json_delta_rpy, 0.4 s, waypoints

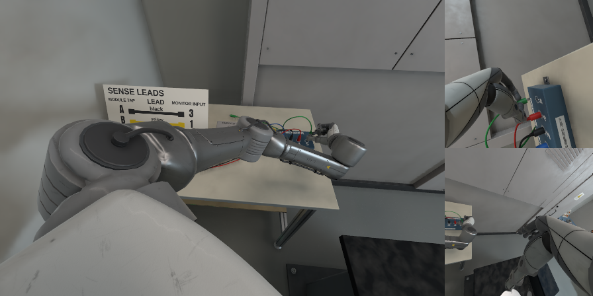R 544 -145 558, 0 0 -100, 100 0 0, 104, tips 9 -10 133, 25 112 135, 7 113 135, -11 113 131. L 784 207 89, 5 83 -55, -100 6 0, 0, tips 18 -39 122, 19 -61 122, 7 -49 67, -11 -47 60. Base. Head 46 51. Camera 111 54 705, 44 46 -77, 72 -70 0

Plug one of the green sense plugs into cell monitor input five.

{"right": {"position": {"x": 0.2, "y": 0.1, "z": -0.1}, "rotation": {"roll": -0.1, "pitch": 0.0, "yaw": 0.0}}, "left": {"position": {"x": -0.6, "y": 1.3, "z": -1.2}, "rotation": {"roll": -0.1, "pitch": 0.0, "yaw": 0.0}, "thumb": {"thumb_x": -5.0, "thumb_y": -12.0, "thumb_z": -5.0}, "index": {"index_x": 2.4, "index_y": 10.9, "index_z": -5.9}, "middle": {"middle_x": 0.0, "middle_y": 0.0, "middle_z": 0.1}, "ring": {"ring_x": 0.0, "ring_y": 0.0, "ring_z": 0.1}}}
